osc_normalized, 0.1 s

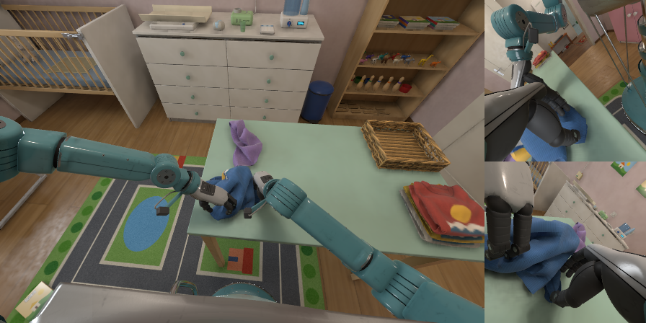R 436 -27 816, 5 2 -100, 96 27 5, 41, tips 15 19 125, 21 75 126, 4 74 125. L 369 101 816, 0 -5 -100, -4 100 -5, 41, tips 15 -19 124, 21 -74 125, 4 -74 125. Base. Camera 136 7 1375, 61 5 -79, 9 -100 0

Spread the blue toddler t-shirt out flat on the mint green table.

[0.000, 0.000, -0.007, 0.000, 0.000, 0.000, 0.14, 0.000, 0.000, 0.000, 0.000, 0.000, 0.000, 0.000, 0.000, 0.000, 0.000, 0.000, -0.009, 0.000, 0.000, 0.000, 0.14, 0.000, 0.000, 0.000, 0.000, 0.000, 0.000, 0.000, 0.000, 0.000, 0.000, 0.000, 0.000]
